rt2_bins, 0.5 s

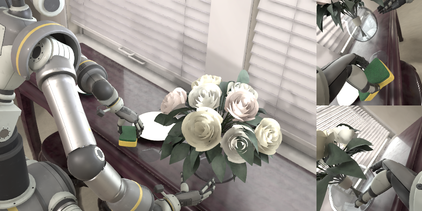R 436 -556 770, 86 49 12, 49 -87 0, 81, tips 13 -10 103, 18 89 104, 3 90 105, -11 90 102, -24 88 86. L 443 -205 742, 0 0 -100, -64 76 0, 49, tips 14 -8 105, 17 -72 106, 3 -69 105, -11 -67 102, -23 -67 92. Camera -383 -1218 1725, 58 60 -55, 73 -68 2

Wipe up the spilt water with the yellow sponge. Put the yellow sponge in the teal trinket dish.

0 128 128 128 128 128 128 0 128 128 128 128 128 128 128 128 128 128 128 128 128 128 128 127 126 101 128 128 128 145 128 128 128 128 128 128 128 128 128 128 128 128 128 128 128
